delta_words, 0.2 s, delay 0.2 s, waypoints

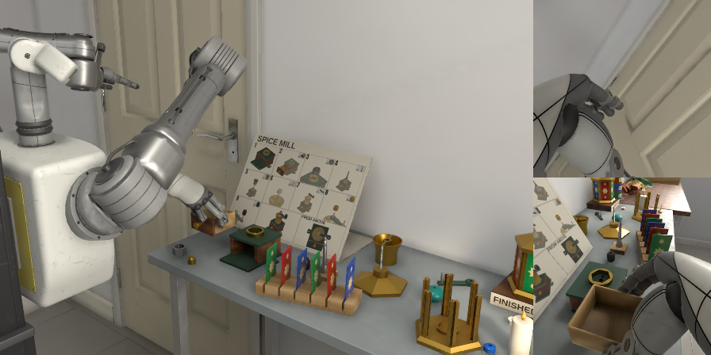R -145 583 1446, 34 86 38, 73 1 -68, 65, tips 12 11 134, 25 92 135, 7 92 135, -11 45 62. L -427 284 1785, 64 33 70, 73 2 -68, 104, tips 9 10 133, 25 -112 135, 7 -113 135, -11 -113 131. Base. Camera 690, 0 31 95, 100 0 0

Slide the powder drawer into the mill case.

R right 20 down 10 near 90 tipnear 1 cw 2 close 14t501522498i499490500m500490499r500500499 L right 1 tipaway 0 B500501500
